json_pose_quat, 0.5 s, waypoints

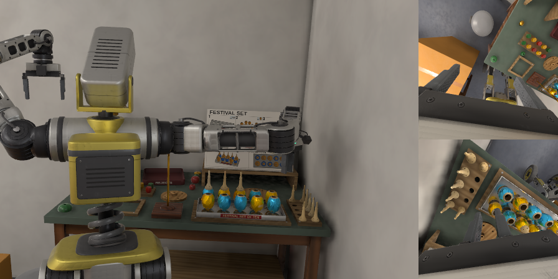R 149 -652 186, 0 1 -100, -47 88 1, 26. L 430 223 423, 0 0 -100, -2 -100 0, 110. Base. Camera -972 -19 547, 94 -27 -20, -27 -96 4
{"right": {"position": [0.149, -0.652, 0.186], "rotation": [0.003, -0.241, 0.970, 0.004], "gripper": 0.026}, "left": {"position": [0.430, 0.223, 0.423], "rotation": [0.001, 1.000, -0.008, 0.001], "gripper": 0.110}, "base": [0.000, 0.000, 0.000]}

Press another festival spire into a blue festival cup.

{"right": {"position": [0.220, -0.730, 0.137], "rotation": [0.001, -0.242, 0.970, 0.001]}}
